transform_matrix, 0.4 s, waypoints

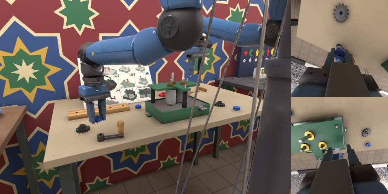R 406 -143 196, 0 0 -100, 7 -100 0, 46. L 315 353 84, -1 1 -100, 33 -94 -1, 31. Base. Camera -300 420 337, 88 -37 -29, -39 -92 -2
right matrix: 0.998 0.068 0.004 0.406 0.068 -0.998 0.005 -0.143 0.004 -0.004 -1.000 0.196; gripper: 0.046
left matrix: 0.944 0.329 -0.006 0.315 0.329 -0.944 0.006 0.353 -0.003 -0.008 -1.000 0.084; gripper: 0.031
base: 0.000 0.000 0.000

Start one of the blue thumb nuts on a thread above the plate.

right matrix: 0.984 0.177 0.002 0.359 0.177 -0.984 -0.005 -0.272 0.001 0.005 -1.000 0.142
left matrix: 0.906 0.424 -0.001 0.326 0.424 -0.906 -0.008 0.212 -0.004 0.007 -1.000 0.128; gripper: 0.022
